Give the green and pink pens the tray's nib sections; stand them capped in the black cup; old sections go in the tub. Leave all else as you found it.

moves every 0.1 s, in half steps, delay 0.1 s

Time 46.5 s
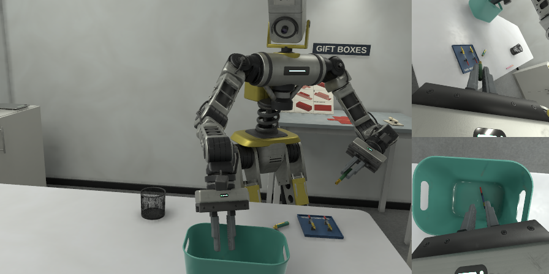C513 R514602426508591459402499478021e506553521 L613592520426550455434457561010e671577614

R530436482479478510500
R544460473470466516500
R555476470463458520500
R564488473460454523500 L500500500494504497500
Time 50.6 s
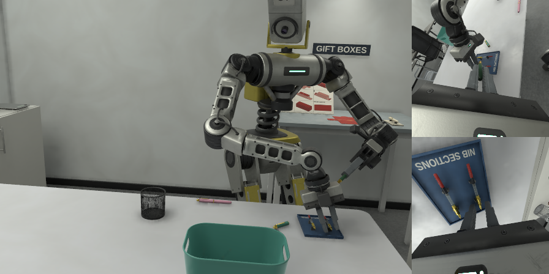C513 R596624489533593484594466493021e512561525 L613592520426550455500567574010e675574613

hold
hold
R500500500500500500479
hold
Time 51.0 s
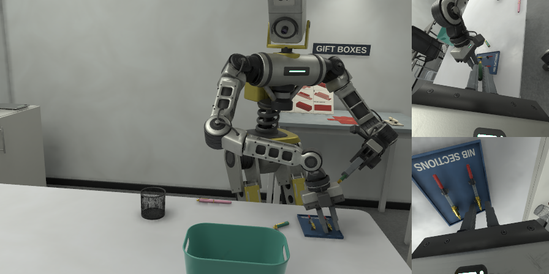C513 R596624490533593484594466493020e512562525 L613592520426550455500567574010e675574613

hold
R499500501
hold
hold
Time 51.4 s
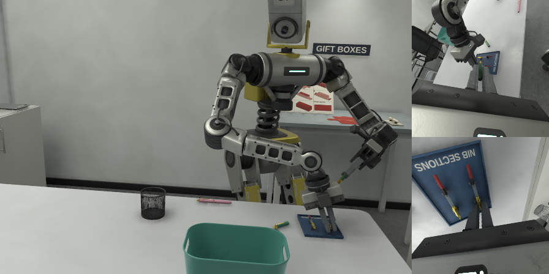C513 R596624490533593484594466493007e512562525 L613592520426550455500567574010e675574613

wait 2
R500494500
R500486500
R497476503503506497500
R493474507507514493500
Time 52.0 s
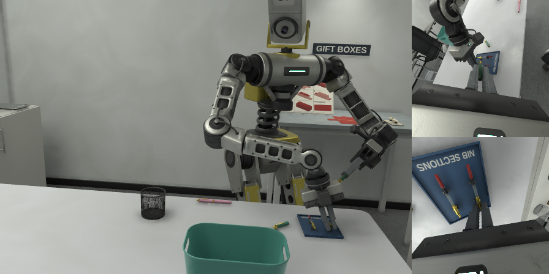C513 R596622490533593484594466492007e512561525 L613592520426550455500567574010e675574613

R486476517514528489500
R480482525518542484500
R477486528523552480500
R475488528525556477500e455514534
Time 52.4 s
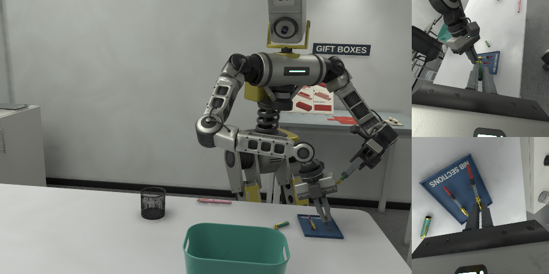C513 R593617494538591485585459466007e506561527 L613592520426550455500567574010e675574613

R472488525527558479500
R472490523527558479500
R476488521524556479500
R480488520523550480500
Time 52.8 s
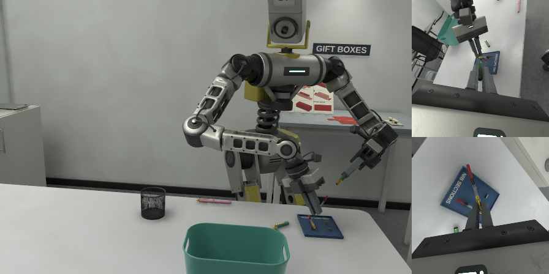C513 R587615499546587484554458427007e496563534 L613592520426550455500567574010e675574613

R493484518518538484500
R504484516511524492500
R514484514504512496500
R517486514501504499500
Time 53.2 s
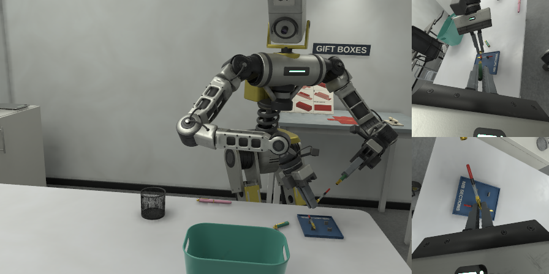C513 R586611503551584482531463412007e491564539 L613592520426550455500567574010e675574613

R513490510
R508496506
hold
hold
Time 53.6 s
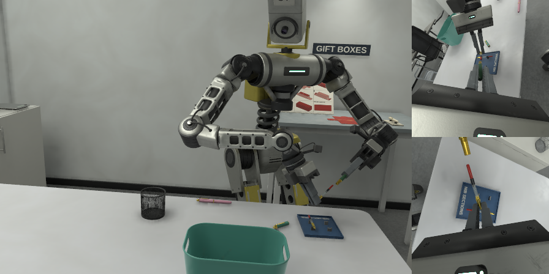C513 R589610505551584482530463412007e492565539 L613592520426550455500567574010e675574613

hold
R501498499
R504498499
R506498500
R508498500
R510496501
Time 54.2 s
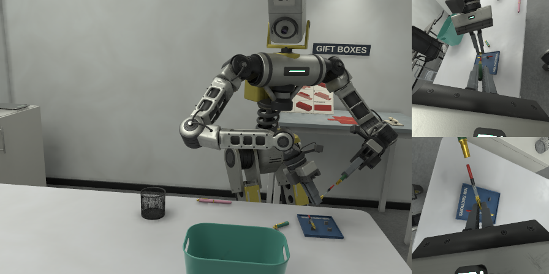C513 R589609505551584482530463412007e494566538 L613592520426550455500567574010e675574613

R510496501
R508496503
R508496503
R508496506
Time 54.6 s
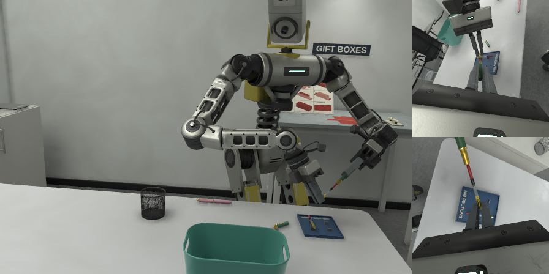C513 R591609505551584482530463412007e495566538 L613592520426550455500567574010e675574613

R508494506
R507494504
R507494504
R507496504
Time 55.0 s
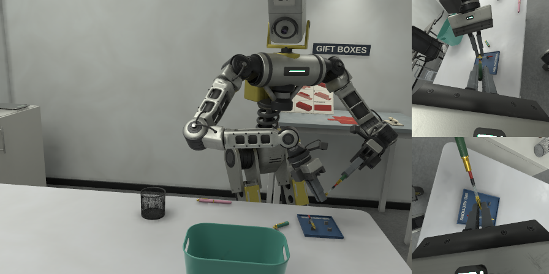C513 R593607506551584482530463412007e496567537 L613592520426550455500567574010e675574613

R506496503
R504498501
hold
hold
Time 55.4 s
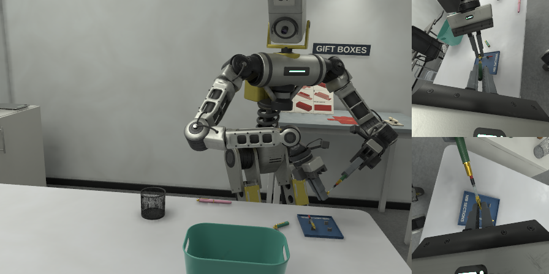C513 R594607507551584482530463412007e497567537 L613592520426550455500567574010e675574613

hold
R500500503
R500498503
R501498504 L501500501493504496500
R503498503 L501500501483512489500
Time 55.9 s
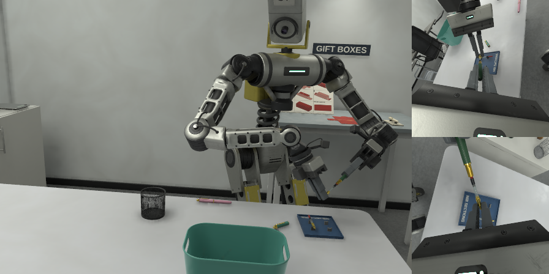C513 R594606507551584482530463412007e497567537 L613592520427550454502569573010e675574614

R504498501 L500500500476518484500
R504498501 L500500500473518484500
R503498503 L500500500472518483500
R503498503 L499502501472518483500
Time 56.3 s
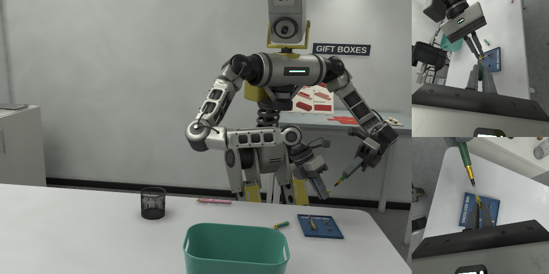C513 R595606508551584482530463412007e498568537 L614592520426550454517579559010e676573613

R503498503 L500500500473520482500
R504498501 L501502501475520483500
R504496501 L501500501486510492500
R506496503 L500500500507494504500
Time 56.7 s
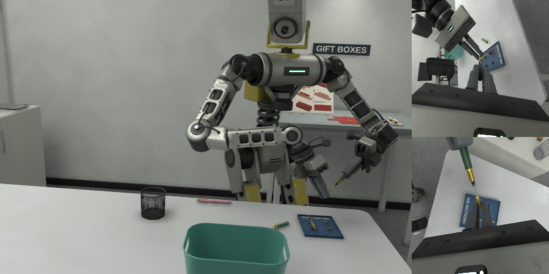C513 R596606508551584482530463412007e499568537 L614592521426550455534585540010e677573613

R508494506 L499500499523484514500
R508494506 L499500499527482518500
R507494504 L500500500527482518500
R507494504 L500498500528482517500
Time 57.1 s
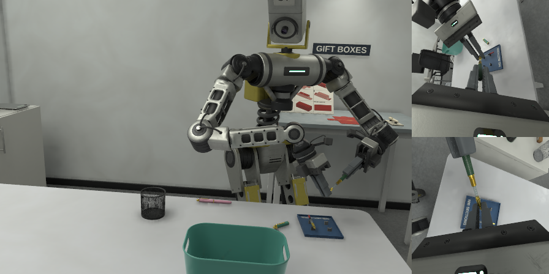C513 R597605509551584482530463412007e500568537 L613592520426550455521581555010e676573613

R508494506 L500498500528480517500
R508494506 L500498500527480516500
R508494506 L500500500521486513500
R508494506
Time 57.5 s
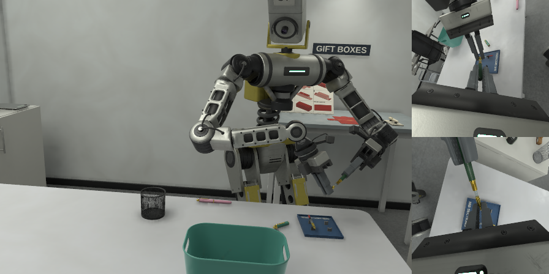C513 R599603510551584482530463412007e502569536 L613592521426550455501568573010e676573614

R508494506
R508494506
R508494506
R508494506
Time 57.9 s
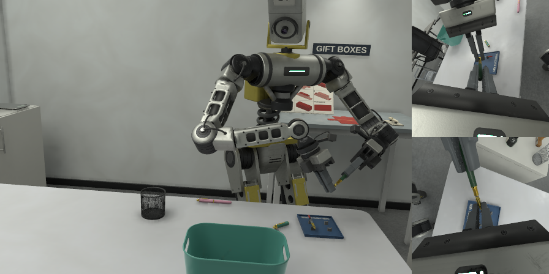C513 R601602512551584482530463412007e504569536 L613592520426550455501567574010e676573613

R508494506
R508494506
R511494506
R513492507
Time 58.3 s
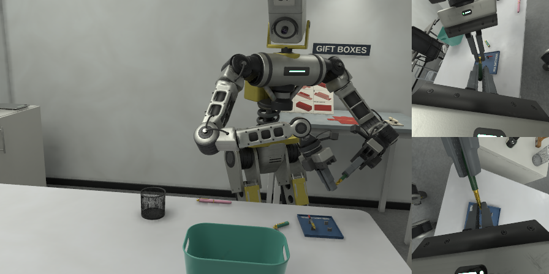C513 R602601512550585481530463412007e505570535 L614592520426550455501567574010e676573614

R500500500500500500500 L500500500
R499500501500498497500
R497502500
R500500500
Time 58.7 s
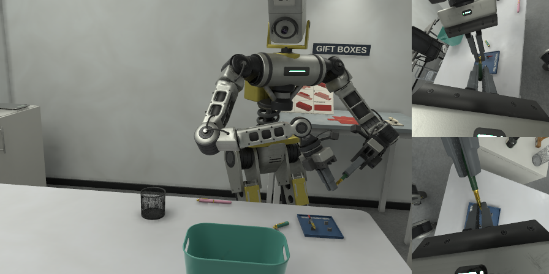C513 R602601512550584481530463412007e505570535 L614592521426550455501567574010e676573614

hold
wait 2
R500500500501498499500 L499502499
L497502497494504497500
L496502499469522480500
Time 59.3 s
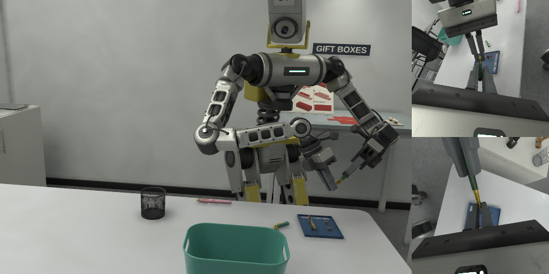C513 R602601512551584482530463412007e505570535 L614592520426550455502569573010e676573613

L496502499439540462500
R503498503 L497502500425550453500
L499500499421554452500
L499500499421554452500
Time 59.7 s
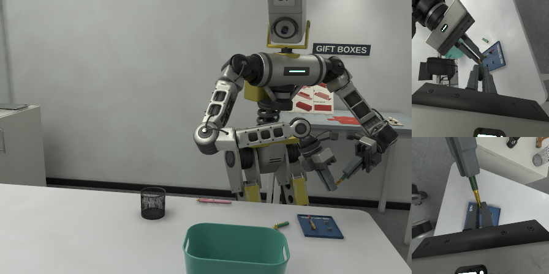C513 R602601512551584482530463412007e505570535 L614592520427550454539586533010e677572613

L499500499421554452500
L496500499421554452500
L496500499421554452500
L496500499421554452500
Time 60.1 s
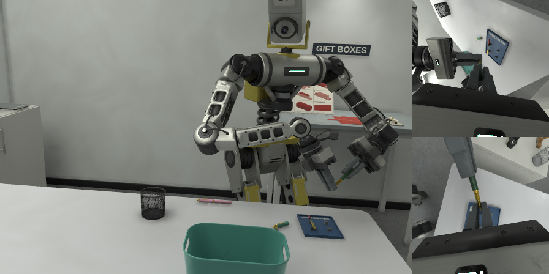C513 R602601512551584482530463412007e505570535 L614592520426550455567566465010e678571613

L497500500421554452500
L496498499422554453500
L496498499422554453500
L496500499421554452500
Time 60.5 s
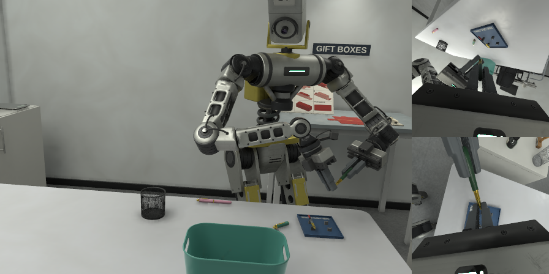C513 R602601512551584482530463412007e505570535 L614592520427551455552499415010e680570612

L496500501421554452500
L496500501421554452500
L496500499422556453500
L496500499422556453500
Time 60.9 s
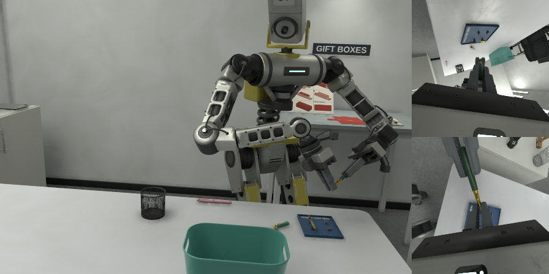C513 R602601512551584482530463412007e505570535 L614592520427551454513444418010e680569612

L494500500421554452500
L496500501421554452500
L496500501422554453500
L496500501422554453500
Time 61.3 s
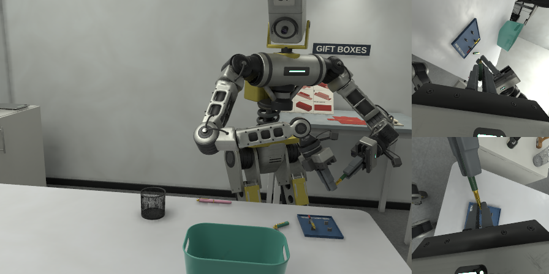C513 R602601512551584482530463412007e505570535 L614592520427551454462414466010e681568612

L496500501426552455500
L497500500453534470500
hold
hold
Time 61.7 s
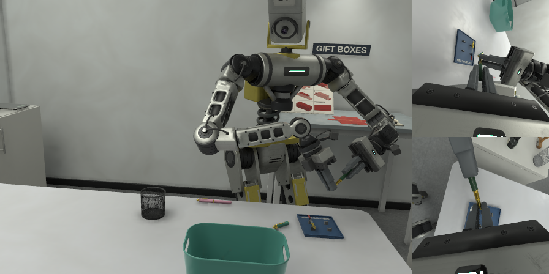C513 R602601512551584482530463412007e505570535 L614592520427551455438424516010e682567612

hold
L496500501500500500510
L496500501500500500508
hold
hold
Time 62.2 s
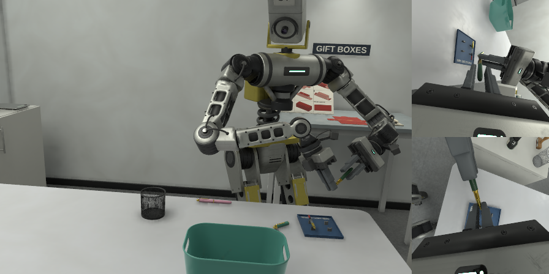C513 R603601512551584483530463412007e505570535 L614592520427551455437424516020e682567612

L500500500517488511500
L500500500551466531500
L500500500574450545500
L501500499581444549500
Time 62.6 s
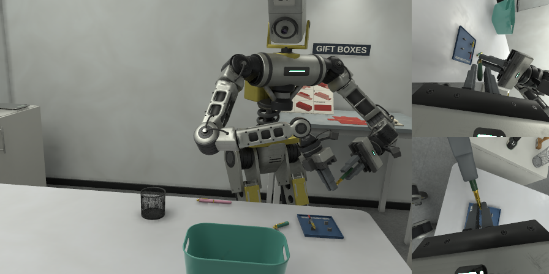C513 R603601512551584482530463412007e505570535 L613592520427551455449415487018e681568612

L500500500582444551500
L500500500583444552500
L500500500583444552500
L500502500582444551500e492510503
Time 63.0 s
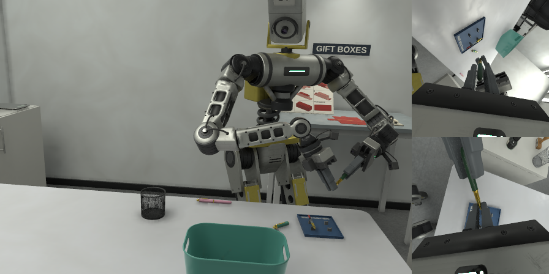C513 R603601512551584482530463412007e505570535 L614592520426550455499433426018e681568612

L500502500582444551500
L500500500582444551500
L500500500582444551500
L500500500582444551500
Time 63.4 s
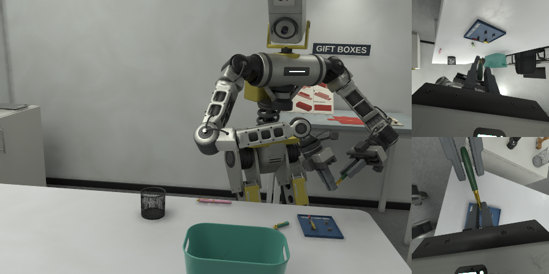C513 R603601512551584482530463412007e505570535 L614592520426550455549494413018e679570612

L500500500583444549500
L500500500583444549500
L500500500582442551500
L500500500582442551500
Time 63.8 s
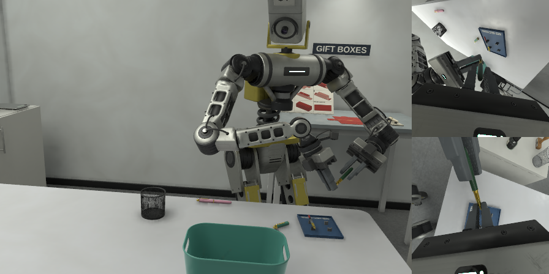C513 R603601512551584482530463412007e505570535 L614592520426550455567560456018e678571613

L500498500582444551500
L500498500582444551500
L500500500582444551500
L499500501583444552500e487510501
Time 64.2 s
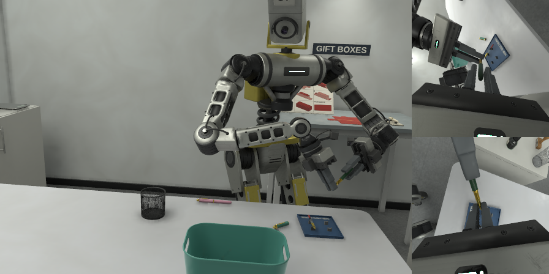C513 R603601512551584482530463412007e505570535 L614592520427550454542586528018e677572613

L500502500565456540500
L500500500531478520500
L500500500
hold
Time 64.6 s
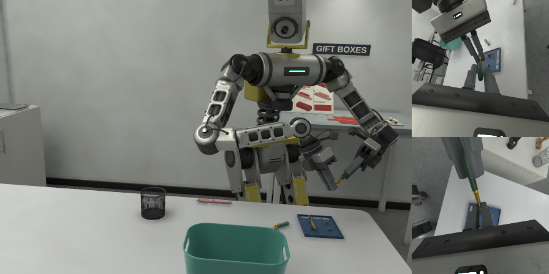C513 R603601512551584482530463412007e505570535 L613592520426550454510575565018e676573613

hold
L500500500500500500497
hold
L500500500500500500497
hold
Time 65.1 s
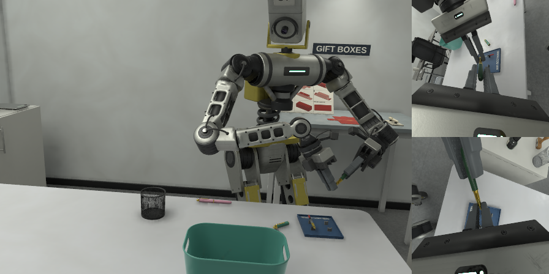C513 R603601512551584482530463412007e505570535 L614592520426550454510575565012e676573613

L500500500500500500497
hold
hold
hold
L500500500483512489500
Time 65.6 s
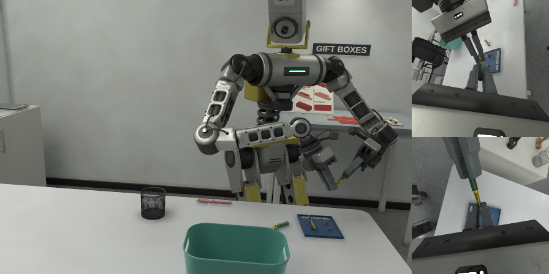C513 R603601512551584482530463412007e505570535 L614592520426550454510575565011e676573613

L500500500449534469500
L500500500425550453500
L500500500418556449500
L500498500418556449500
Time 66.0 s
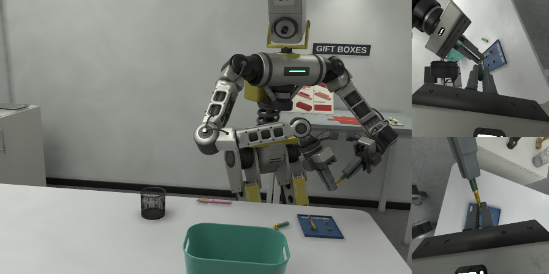C513 R603601512551584482530463412007e505570535 L614592520426550455548586517011e677572613

L500500500418556449500
L499500499417556451500
L499500499417556451500
L500498500417556451500
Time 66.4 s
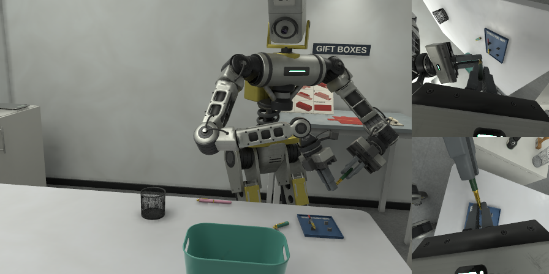C513 R602601512551584482530463412007e505570535 L614592520426550455568551447011e679570612

L500498500418556449500
L500498500418556449500
L500500500417558451500
L500500500417558451500
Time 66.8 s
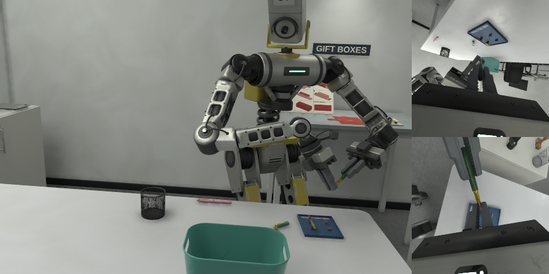C513 R603601512551584482530463412007e505570535 L614592520427551455548492413011e680569612

L500500500418556449500
L500498500418556449500
L500498500417556451500
L499500501417558451500
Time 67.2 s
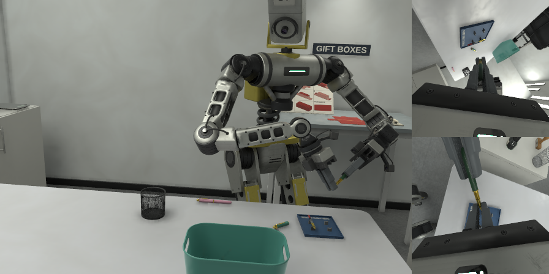C513 R603601512551584482530463412007e505570535 L614592520427550455490426433011e681568612

L499500501418558449500
L500500500418556449500
L500500500418556449500
L500500500435544460500
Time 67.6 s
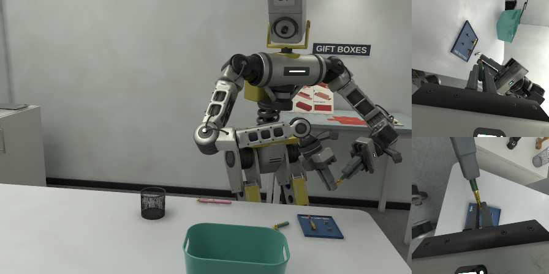C513 R603601512551584483530463412007e505570535 L613592520427551455448415490011e681568612

L500498500467522482500
L500498500492506494500
hold
L500500500
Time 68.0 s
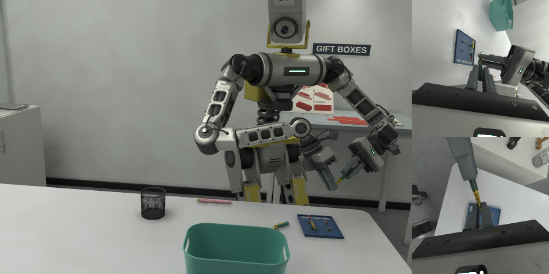C513 R603601512551584482530463412007e505570535 L613592520427551455437424516011e682567611

L500500500500500503507
hold
L500500500500500500500
hold
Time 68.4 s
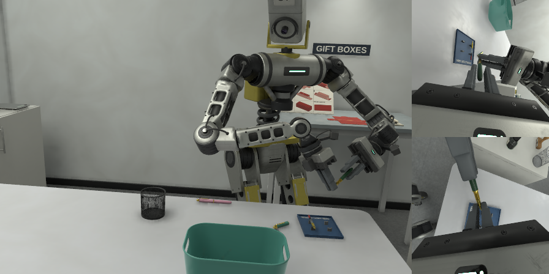C513 R603601512551584482530463412007e505570535 L613592520426550455438423516018e682567612

L500500500518488510500
L500500500551466531500
L500500500574450545500
L500502500582444551500
